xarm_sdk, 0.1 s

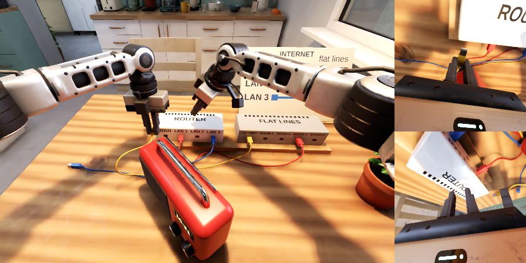R 618 52 892, 23 43 -87, -91 41 -4, 22. L 539 180 861, -11 -4 -99, -6 -100 5, 14. Base. Camera 124 7 1223, 76 7 -65, 9 -100 0
right.set_servo_cartesian([618.3, 52.5, 891.5, -177.7, 29.0, -112.8])
right.set_gripper_position(169)
left.set_servo_cartesian([538.9, 180.0, 860.8, 177.0, 6.1, -3.7])
left.set_gripper_position(107)
base.move(0.0, 0.0, 0.0)

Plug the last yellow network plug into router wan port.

right.set_servo_cartesian([633.2, 38.2, 867.6, -173.1, 27.6, -109.7])
left.set_servo_cartesian([539.4, 158.6, 841.7, 179.2, 9.4, 1.6])
left.set_gripper_position(0)
base.move(-0.1, 0.0, 0.0)
